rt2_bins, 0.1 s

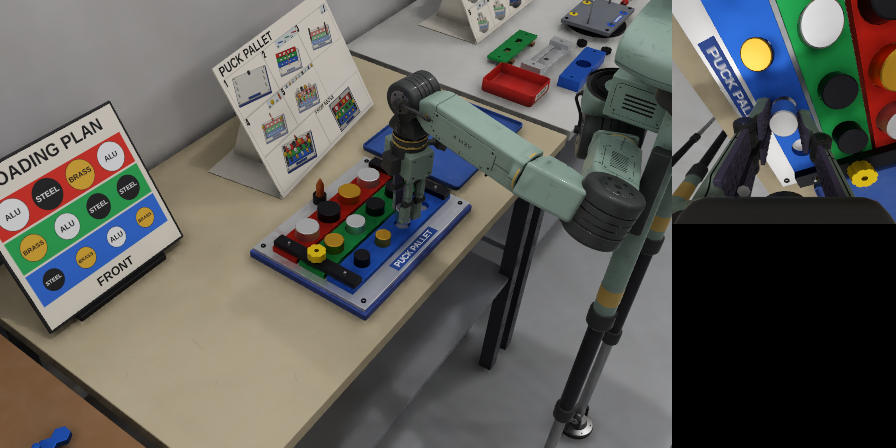R 482 309 78, 0 0 -100, 92 -39 0, 28. Base. Camera -58 1260 985, 45 -61 -66, -80 -60 1

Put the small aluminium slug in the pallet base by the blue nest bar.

0 129 128 124 128 128 128 215 128 128 128
